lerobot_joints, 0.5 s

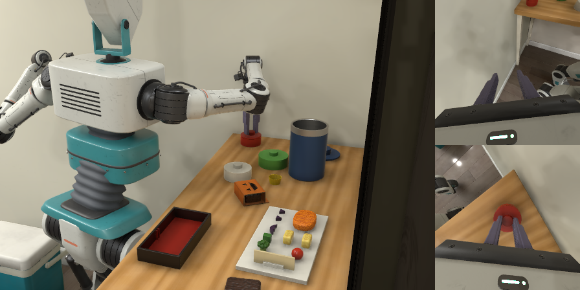R joints 81 18 -70 58 -107 99 -27, 598 -161 55, 0 0 -100, 90 -45 0, 29. L joints -31 43 68 134 -80 98 -29, 301 380 134, 52 -43 -74, -64 -77 0, 52. Torso joints 337. Base. Camera -935 -1092 707, 76 54 -37, 58 -82 0
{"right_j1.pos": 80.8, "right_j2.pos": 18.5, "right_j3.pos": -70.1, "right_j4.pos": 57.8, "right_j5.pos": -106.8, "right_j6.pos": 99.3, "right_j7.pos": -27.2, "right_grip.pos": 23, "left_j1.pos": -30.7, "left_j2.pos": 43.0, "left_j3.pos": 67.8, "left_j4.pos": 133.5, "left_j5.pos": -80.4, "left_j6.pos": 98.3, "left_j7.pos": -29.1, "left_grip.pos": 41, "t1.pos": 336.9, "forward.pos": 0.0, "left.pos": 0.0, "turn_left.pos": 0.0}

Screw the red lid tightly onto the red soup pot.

{"right_j1.pos": 80.8, "right_j2.pos": 18.6, "right_j3.pos": -69.9, "right_j4.pos": 58.3, "right_j5.pos": -106.9, "right_j6.pos": 99.6, "right_j7.pos": -21.8, "right_grip.pos": 34, "left_j1.pos": -30.7, "left_j2.pos": 43.1, "left_j3.pos": 67.9, "left_j4.pos": 133.5, "left_j5.pos": -80.3, "left_j6.pos": 98.4, "left_j7.pos": -29.1, "left_grip.pos": 41, "t1.pos": 336.6, "forward.pos": -0.2, "left.pos": 0.0, "turn_left.pos": 0.0}
